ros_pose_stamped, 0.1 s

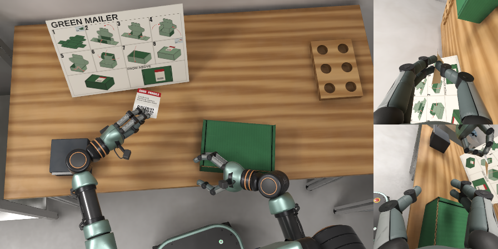R 375 -75 120, 48 72 -50, 84 -22 50, 58, tips 0 -38 145, 12 37 147, -12 37 147. L 582 43 173, 38 -91 -13, -16 8 -98, 0, tips 0 6 145, 12 -5 147, -12 -8 146. Base. Camera 187 31 1322, 27 -9 -96, -31 -95 0
right_pose: {position: {x: 0.3753, y: -0.0745, z: 0.1197}, orientation: {x: -0.606, y: -0.619, z: -0.492, w: 0.090}}
right_gripper: {position: 0.0578}
right_thumb: {thumb_x: 0.0000, thumb_y: -0.0378, thumb_z: 0.1454}
right_index: {index_x: 0.0115, index_y: 0.0373, index_z: 0.1469}
right_middle: {middle_x: -0.0115, middle_y: 0.0370, middle_z: 0.1468}
left_pose: {position: {x: 0.5824, y: 0.0430, z: 0.1733}, orientation: {x: -0.191, y: 0.729, z: -0.651, w: 0.092}}
left_gripper: {position: 0.0000}
left_thumb: {thumb_x: 0.0000, thumb_y: 0.0064, thumb_z: 0.1451}
left_index: {index_x: 0.0115, index_y: -0.0052, index_z: 0.1469}
left_middle: {middle_x: -0.0115, middle_y: -0.0079, middle_z: 0.1459}
base: {forward: 0.0000, left: 0.0000, turn_left: 0.000}

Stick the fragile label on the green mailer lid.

right_pose: {position: {x: 0.3753, y: -0.0745, z: 0.1197}, orientation: {x: -0.605, y: -0.619, z: -0.492, w: 0.090}}
right_gripper: {position: 0.0580}
right_thumb: {thumb_x: 0.0000, thumb_y: -0.0376, thumb_z: 0.1451}
right_index: {index_x: 0.0115, index_y: 0.0372, index_z: 0.1469}
right_middle: {middle_x: -0.0115, middle_y: 0.0378, middle_z: 0.1468}
left_pose: {position: {x: 0.6026, y: -0.0093, z: 0.1770}, orientation: {x: -0.190, y: 0.735, z: -0.647, w: 0.079}}
left_thumb: {thumb_x: 0.0000, thumb_y: -0.0035, thumb_z: 0.1406}
left_index: {index_x: 0.0115, index_y: 0.0040, index_z: 0.1430}
left_middle: {middle_x: -0.0115, middle_y: -0.0010, middle_z: 0.1433}
base: {forward: 0.0000, left: -0.0001, turn_left: 0.000}
